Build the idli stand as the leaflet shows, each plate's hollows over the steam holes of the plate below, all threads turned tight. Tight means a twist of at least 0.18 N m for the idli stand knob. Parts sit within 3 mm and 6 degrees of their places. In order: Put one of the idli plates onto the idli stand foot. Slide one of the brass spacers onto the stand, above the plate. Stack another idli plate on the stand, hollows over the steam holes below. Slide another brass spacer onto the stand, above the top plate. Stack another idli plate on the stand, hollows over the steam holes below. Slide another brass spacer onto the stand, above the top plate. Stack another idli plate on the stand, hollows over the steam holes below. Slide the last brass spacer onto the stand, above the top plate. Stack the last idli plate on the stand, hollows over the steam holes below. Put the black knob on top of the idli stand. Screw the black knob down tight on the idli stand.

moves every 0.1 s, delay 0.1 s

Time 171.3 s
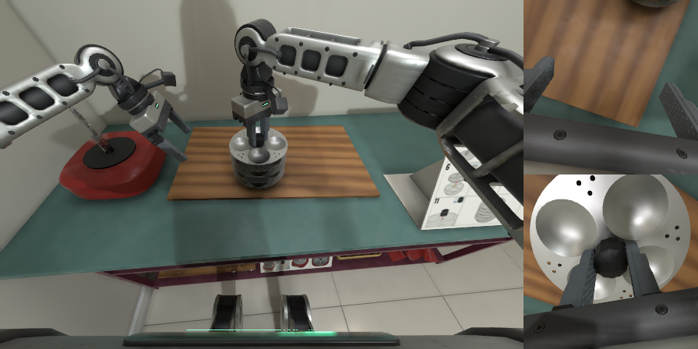C550 R498577342500600500426500433030e560526306 L448580344542591507517500401110e387541280 E500550

R500500500500503500500
R500501500500521500500
R500501500500541500500
R500501500500550500500e500497500
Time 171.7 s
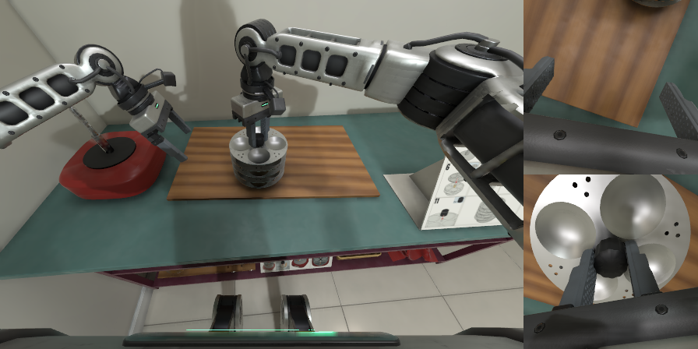C550 R498577343500600500414500450030e560526306 L448580344542591507517500401110e387541280 E500550

R500501500500552500500
R500501500500552500500
R500501500500552500500
R500501500500552500500
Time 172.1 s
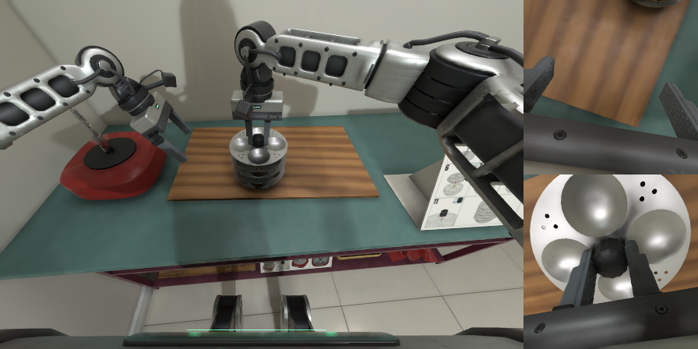C550 R498578343500600500403500524030e560525306 L448581344542591507517500401110e387542280 E500550

R500501500500552500500
R500501500500552500500
R500501500500552500500
R501501500500552500500
